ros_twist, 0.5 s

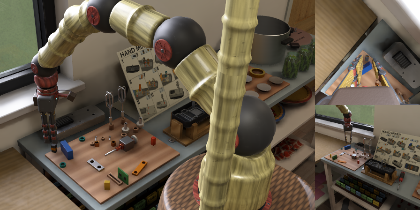R 766 -19 84, 0 0 -100, 65 -76 0, 31. Base. Camera -300 695 1038, 53 -64 -55, -75 -66 5

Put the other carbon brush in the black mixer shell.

twist: {linear: {x: -0.002, y: 0.002, z: -0.002}, angular: {x: -0.01, y: -0.05, z: -0.57}}
gripper: {position: 0.022}
cmd_vel: {linear: {x: 0.000, y: 0.000}, angular: {z: 0.000}}
